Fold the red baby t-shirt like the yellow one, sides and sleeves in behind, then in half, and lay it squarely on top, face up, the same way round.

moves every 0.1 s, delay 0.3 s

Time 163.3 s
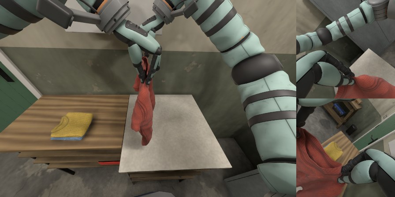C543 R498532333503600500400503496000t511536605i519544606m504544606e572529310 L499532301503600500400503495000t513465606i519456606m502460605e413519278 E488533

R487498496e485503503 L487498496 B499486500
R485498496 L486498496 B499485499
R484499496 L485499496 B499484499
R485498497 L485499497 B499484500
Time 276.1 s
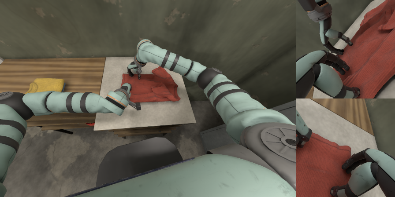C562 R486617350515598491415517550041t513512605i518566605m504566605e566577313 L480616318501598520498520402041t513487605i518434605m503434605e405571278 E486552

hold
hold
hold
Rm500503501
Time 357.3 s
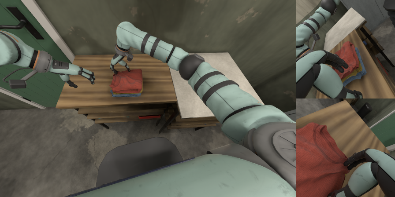C562 R469605349524597501403524497062t513502605i517577605m503576605e544565317 L438585311505600502406505468055t513494604i518427605m503427605e373541244 E486552

R504481498500500502500
R507478498500501504500
R513476498500502505500
R519477496499502505500
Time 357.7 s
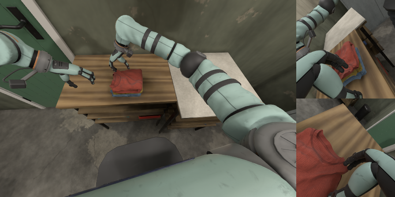C562 R469599349523597501403523497062t513502605i518577605m503576605e546562318 L438585311505600502406505468055t513494604i518427605m503427605e373541244 E486552

R524480495499503505500
R526484495500503504500
R529487495500503504500
R531488495499504503500
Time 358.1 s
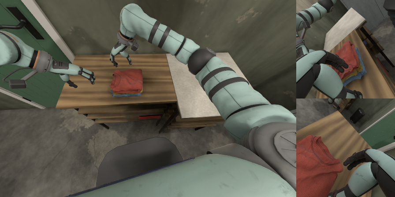C562 R475590348516599501401516499062t513502605i518577605m503576605e557560319 L438585311505600502406505468055t513494604i518427605m503427605e373541244 E486552

R532490495499503503500
R533492494500503503500
R532494494500503502500
R529495495499502501500
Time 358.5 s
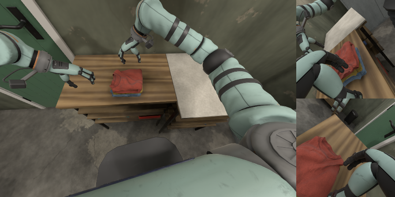C562 R487584346510600500401510505062t513502605i518577605m503576605e571560318 L438585311505600502406505468055t513494604i518427605m503427605e372541244 E486552

R526497496499502501500
R522498497500502501500
R514498498
R506498498
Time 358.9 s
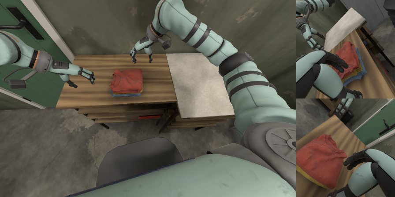C562 R501582344506600500401506509062t513502605i518577605m503576605e585560314 L438585311505600502406505468055t513494604i518427605m503427605e372541244 E486552

hold
hold
hold
hold
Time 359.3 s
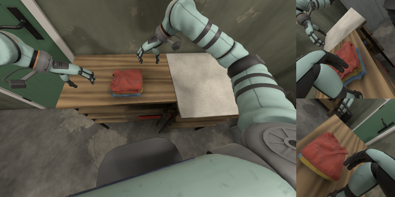C562 R505582343506600500401506510062t513502605i518577605m503576605e588560312 L438585311505600502406505468055t513494604i518427605m503427605e372541245 E486552

hold
hold
hold
hold
